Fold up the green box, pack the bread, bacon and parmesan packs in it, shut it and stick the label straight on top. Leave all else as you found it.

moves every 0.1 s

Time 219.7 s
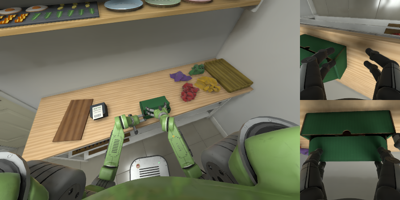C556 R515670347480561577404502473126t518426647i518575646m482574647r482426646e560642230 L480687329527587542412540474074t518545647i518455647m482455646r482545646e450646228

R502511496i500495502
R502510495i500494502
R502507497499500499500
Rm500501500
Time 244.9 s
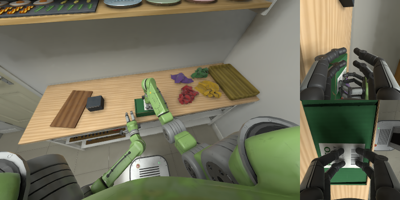C556 R500679360500600502516502401026t518479646i518521647m482521647r482480646e532626289 L465670332467523591492403521016t518516647i518484647m482483647r482516647e435643219

R502495498t500492501i500507500m500507500r500491501 L498498501t500505500i500495500m500496500r500505500
R503478498t500485501i500514500m500514500r500483501 L494496502500499500500t500511500i500490500m500490500r500511500
R511467501500503500500t500482500i500517500m500517500r500481500 L491494503t500515500i500485500m500485500r500516500
R524471503502505501500t500490500i500511500m500511500r500489500 L490493503500499500500t500517500i500482500m500482500r500518500
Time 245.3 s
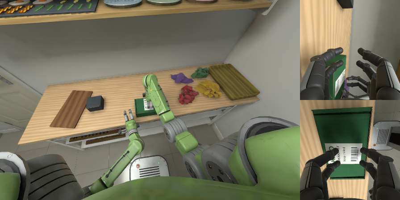C556 R504671359500600502513502401056t518463647i518535647m482535647r482463647e533624288 L462668333466523591492403522040t518529647i518473647m482473647r482528647e435643217

R536481503503508501500 L490493502499498500500
R544487504503509501500 L490493502
R547490505503510501500 L490493503500498500500
R547491506503510501500 L490494504500498500500
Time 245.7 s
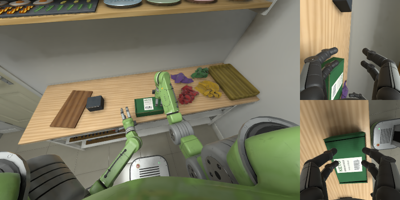C556 R519666362498600506502506400060t518462647i518538647m482538647r482462647e540624286 L458666335464524590491403522059t518537647i518463647m482463647r482537647e436642215

R546491507503510501500 L490494504499498499500
R546492506503510501500 L490494503499498499500
R546491506504510500500 L490493503
R546491505504510500500 L489493502500498500500
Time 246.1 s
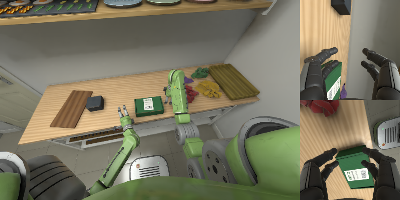C556 R540662365498599512486512402060t518462647i518538647m482538647r482462647e547624284 L453663336462525589489403523059t518537647i518462647m482462647r482537647e438642214

R536492504503507500500 L491494501
R518496501501504500500 L496497500
hold
hold
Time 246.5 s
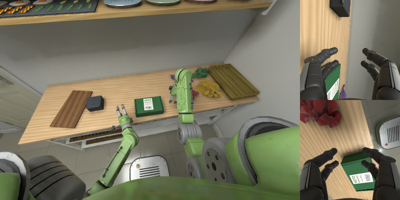C556 R547661366498599514480513403060t518462647i518538647m482538647r482462647e549624284 L451662337461525588489403523059t518537647i518462647m482462647r482537647e439642214

R499499500
hold
hold
hold
L500500498499500500500
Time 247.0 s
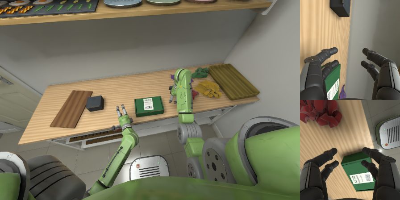C556 R548661366498599514480513403060t518462647i518538647m482538647r482462647e549624285 L451662337461526588489403523059t518537647i518462647m482462647r482537647e439642214

hold
L500499499500500500500
L500499499
hold
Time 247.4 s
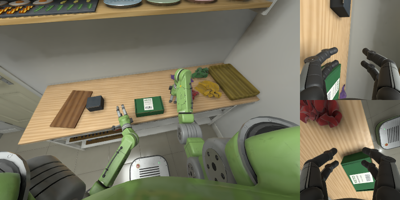C556 R548661366498599514480513403060t518462647i518538647m482538647r482462647e549624285 L451662337461526588489403524059t518537647i518462647m482462647r482537647e439642214

hold
hold
hold
hold
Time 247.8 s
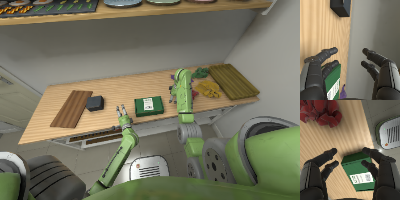C556 R547661366498599514480513403060t518462647i518538647m482538647r482462647e549624285 L451662337461526588489403524059t518537647i518462647m482462647r482537647e439642214

done
